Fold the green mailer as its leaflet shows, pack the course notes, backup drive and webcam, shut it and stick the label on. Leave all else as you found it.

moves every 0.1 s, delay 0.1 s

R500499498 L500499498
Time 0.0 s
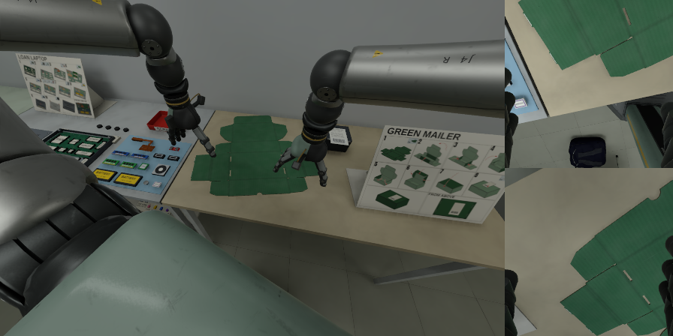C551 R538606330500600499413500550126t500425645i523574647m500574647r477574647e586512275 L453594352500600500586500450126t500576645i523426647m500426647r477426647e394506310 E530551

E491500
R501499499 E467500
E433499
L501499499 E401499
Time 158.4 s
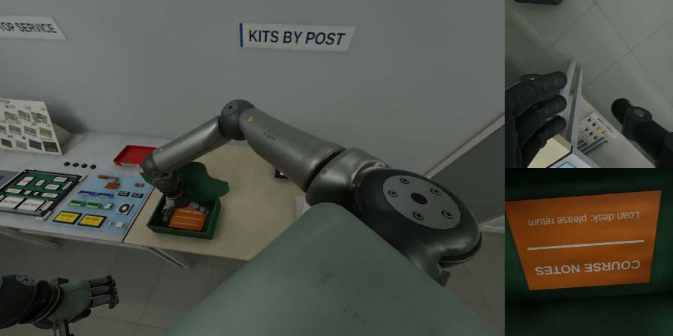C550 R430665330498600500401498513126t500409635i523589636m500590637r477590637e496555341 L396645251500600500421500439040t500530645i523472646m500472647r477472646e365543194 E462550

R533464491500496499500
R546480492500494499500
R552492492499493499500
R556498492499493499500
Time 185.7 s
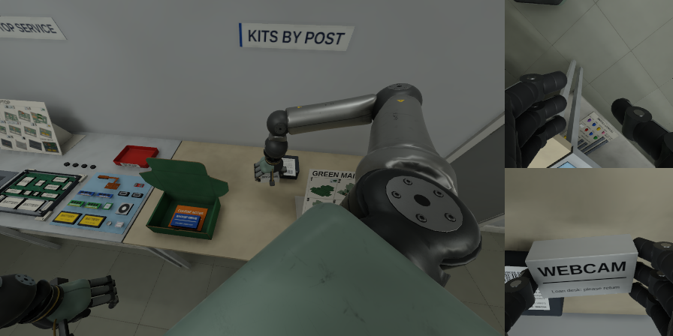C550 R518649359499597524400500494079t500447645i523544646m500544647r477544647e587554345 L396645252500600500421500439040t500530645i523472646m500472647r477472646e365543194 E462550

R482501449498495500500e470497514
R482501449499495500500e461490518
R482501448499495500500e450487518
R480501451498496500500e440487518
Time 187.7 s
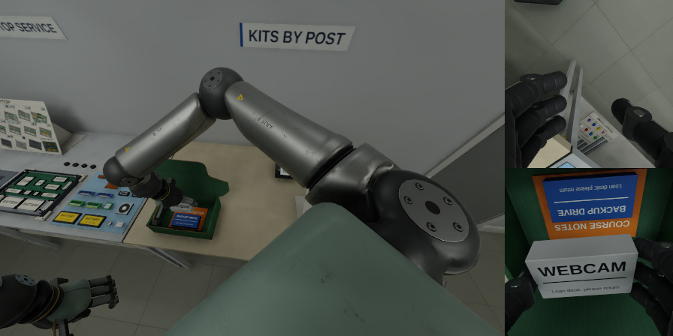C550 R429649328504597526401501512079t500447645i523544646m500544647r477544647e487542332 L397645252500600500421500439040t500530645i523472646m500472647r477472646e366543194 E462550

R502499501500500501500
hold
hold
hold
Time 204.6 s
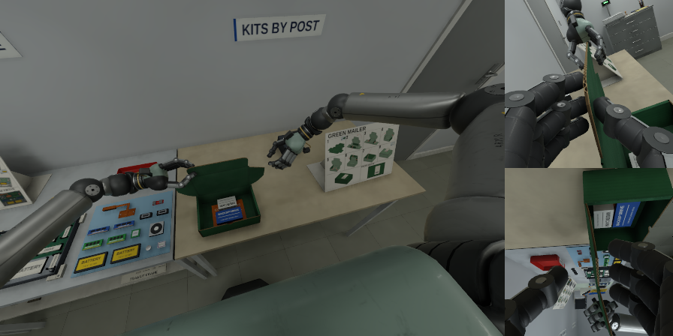C550 R522626366432571482525500403036t500472645i523526646m500526646r477526646e611542316 L446614342597500525521555419000t500511645i523488648m500494646r477497644e370590245 E485550

L501506495518500505500i500518492m500510495
L501507495519500505500r500502499
L501508495519500506500m500511495
L501509496518500506500
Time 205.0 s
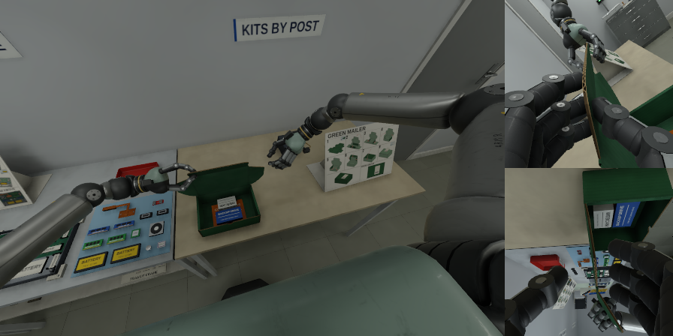C550 R522626366432571482525500403036t500472645i523526646m500526646r477526646e611542316 L447616340597499525517576437000t500510644i523488648m500494646r477499643e369589244 E485550

L500509496518499506500
L500509496518499505500t500483491i500517493r500505498
L500509497518500505500
L500509497518500505500
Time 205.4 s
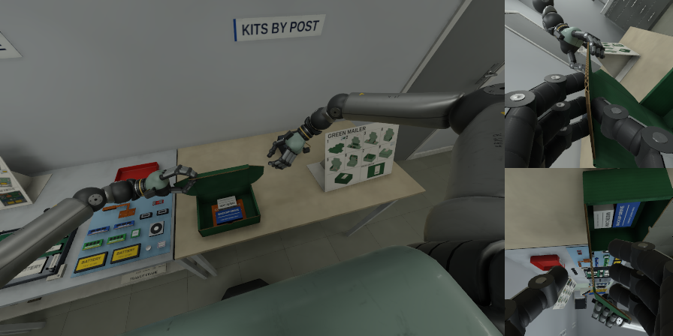C550 R522626366432571482525500403036t500472645i523526646m500526646r477526646e611542316 L447618338597499525511591460000t500509644i523490647m500494646r477497644e368589243 E485550

L500509497518500505500i500514494r500507497
L500509498518500506500
L500509498518500506500
L500509498517500505500
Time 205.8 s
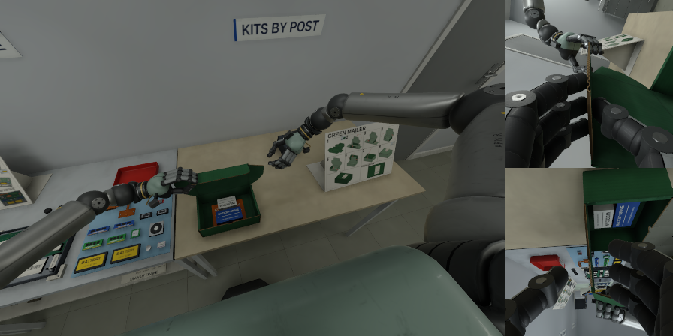C550 R522626366432571482525500403036t500472645i523526646m500526646r477526646e611542316 L447621338597500525504599487000t500509644i523491647m500494646r477497644e368588244 E485550

L500509499518500505500
L500509500518500505500r500509496e501497508
L500509501518500505500
L500509501517500505500
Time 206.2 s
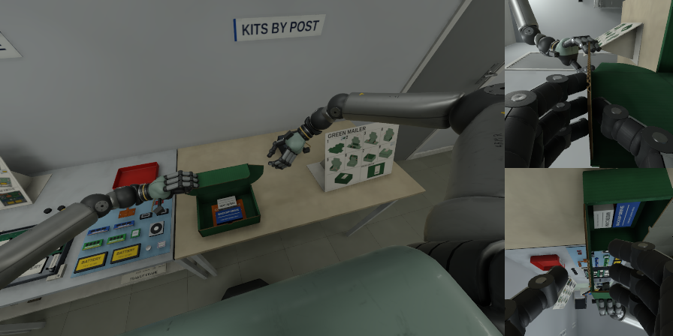C550 R522626366432571482525500403036t500472645i523526646m500526646r477526646e611542316 L447625337597499525497599514000t500509644i523491647m500494646r477497644e368587245 E485550

L500509501517500505500
L500508502517500505500
L499508502518500506500
L499508502518500506500
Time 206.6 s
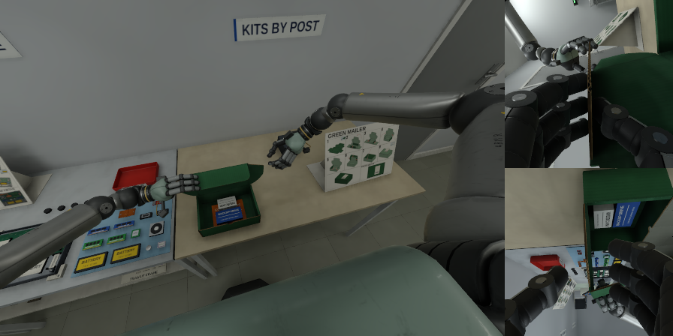C550 R522626366432571482525500403036t500472645i523526646m500526646r477526646e611542316 L447628338597500525489589543000t500509644i523492647m500494646r477497644e369587247 E485550

L499508503517500505500
L499507503516500505500
L500505502510500503500
Lr500510495
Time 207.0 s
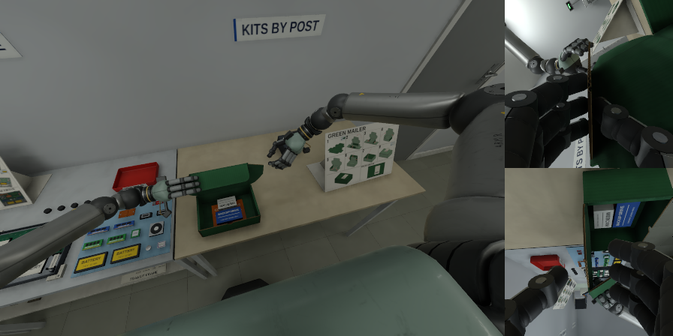C550 R522626366432571482525500403036t500472645i523526646m500526646r477526646e611542316 L447630339597500525484577561000t500509644i523491647m500494646r477497644e369587249 E485550

hold
L500502500500500501500
hold
hold
L500499498493500498500t500487494i500509496m500508497r500508496
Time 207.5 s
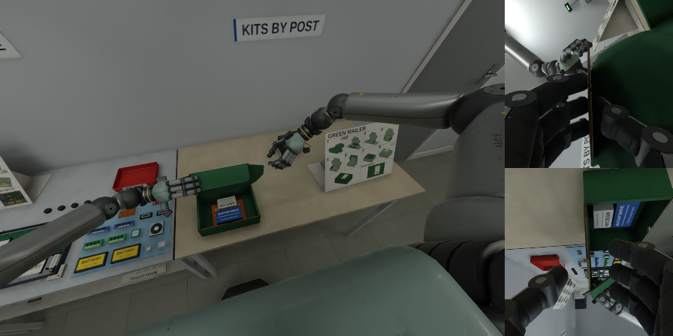C550 R522626366432571482525500403036t500472645i523526646m500526646r477526646e611542316 L447630340597500525484576563000t500509644i523492647m500494646r477497644e369587249 E485550

L501497497486500497500t500496498i500503499m500503499r500503499
L501496496482500496500t500501500i500499500m500499500r500499500
L501495496482500496500
L501495496482501495500t500501500i500499500m500499500
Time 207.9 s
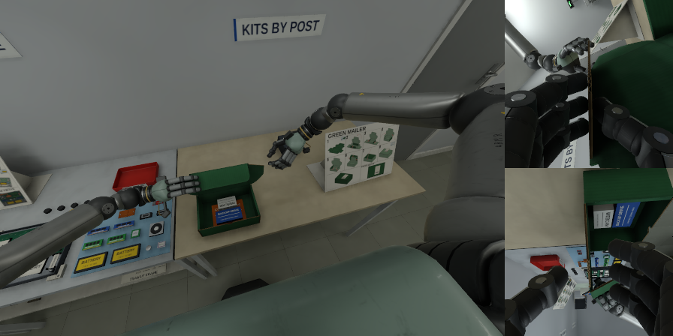C550 R522626366432571482525500403036t500472645i523526646m500526646r477526646e611542316 L447628338597500525489590541001t500511644i523490647m500492647r477494645e369587247 E485550

L501494497482501495500i500499500r500500499
L501494498482500495500t500503499i500498499m500498499r500498499
L498495497483500496500t500507500i500493499m500491499r500492500
L484496494489500498500t500510501i500489499m500489499r500486502
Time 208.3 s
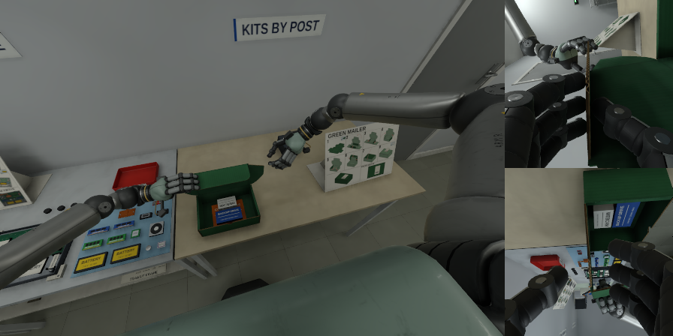C550 R522626366432571482525500403036t500472645i523526646m500526646r477526646e611542316 L447626337597500525495598520007t500513644i523486647m500489646r477491644e368588245 E485550

L469498491t500513501i500486499m500483499r500483502
L461499489t500512500i500486498m500488500r500486501
L463500489504500500500t500508500i500491499r500492501
L477500494522500505500i500498501m500498501
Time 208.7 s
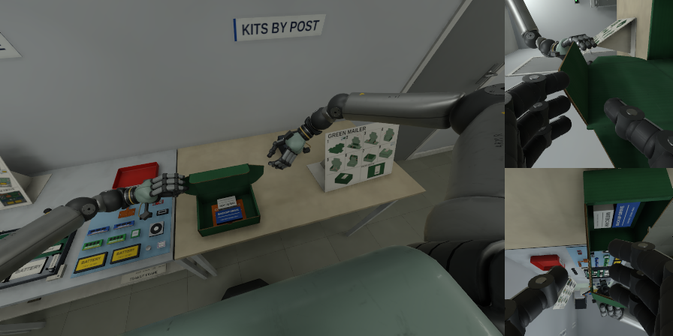C550 R522626366432571482525500403036t500472645i523526646m500526646r477526646e611542316 L431626333597500525494597523035t500526645i523470645m500474646r477475646e365584240 E485550

L494499498542500511500i500503501
L501499499551500514500
L501499499552500514500e498490508
L501499499552500514500
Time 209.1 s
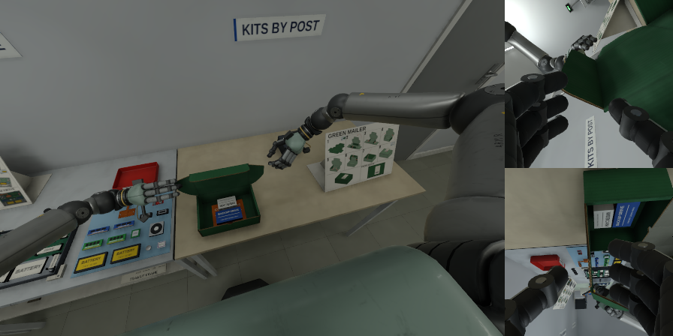C550 R522626366432571482525500403036t500472645i523526646m500526646r477526646e611542316 L430626333597500525480562576036t500527645i523474646m500474647r477474647e364580241 E485550

L499498499550501514500
L493496501530502516500
L486493502510502519500
L483491502501502520500
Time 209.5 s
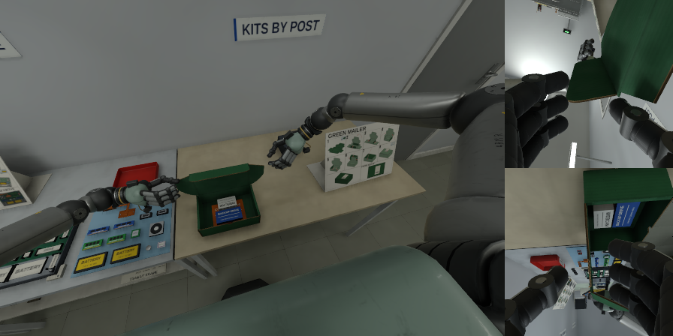C550 R522626366432571482525500403036t500472645i523526646m500526646r477526646e611542316 L426624334596515524474514596036t500527645i523474646m500474647r477474647e362571243 E485550

L483491502499502520500
L483491503499502520500
L482491503499502520500
L483492502498502520500
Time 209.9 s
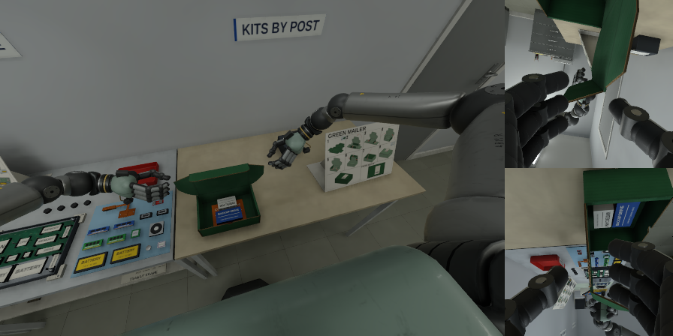C550 R522626366432571482525500403036t500472645i523526646m500526646r477526646e611542316 L419621335588542522473507596036t500527645i523474646m500474647r477474647e360555245 E485550

L483491503498502520500
L483491503499502520500
L486493503499503519500
L499505505499502516500
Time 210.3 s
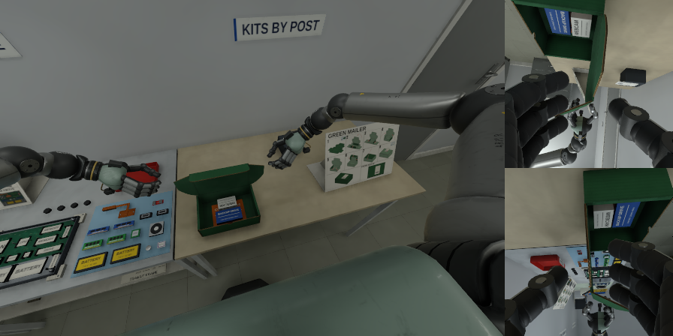C550 R522626366432571482525500403036t500472645i523526646m500526646r477526646e611542316 L412619338574565519474501597036t500527645i523474646m500474647r477474647e361543248 E485550

L511516506499501511500
L512514504500501506500
hold
hold
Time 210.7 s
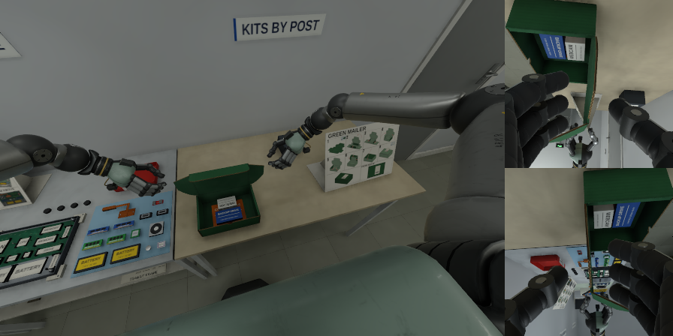C550 R522626366432571482525500403036t500472645i523526646m500526646r477526646e611542315 L415624339568571518475500597036t500527645i523474646m500474647r477474647e363542252 E485550

hold
hold
R489512496e493505507 L513511505
R477526493500501500500e486511512 L526524511500501500500e511511525
